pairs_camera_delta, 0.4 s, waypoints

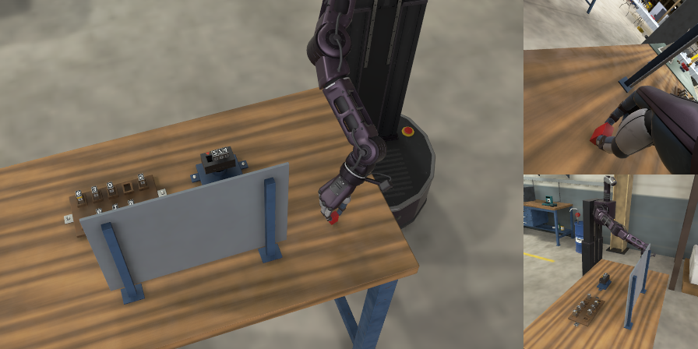R 178 99 1669, 2 58 81, -83 46 -31, 7, tips 13 25 104, 13 53 105, 5 37 60, -8 34 53, -17 33 48. Base. Camera 1461, -1 -58 -82

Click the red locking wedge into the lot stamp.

position x=-23 y=-44 z=-45 rotation rx=+1.7 ry=-6.1 rz=-9.5 grip=-7 thumb thumb_x=+1 thumb_y=+14 thumb_z=-4 index index_x=+2 index_y=-13 index_z=-4 middle middle_x=+0 middle_y=+0 middle_z=-3 ring ring_x=-1 ring_y=+0 ring_z=-2 little little_x=+0 little_y=+0 little_z=-3 | base forward=+0 left=+0 turn_left=+0.0
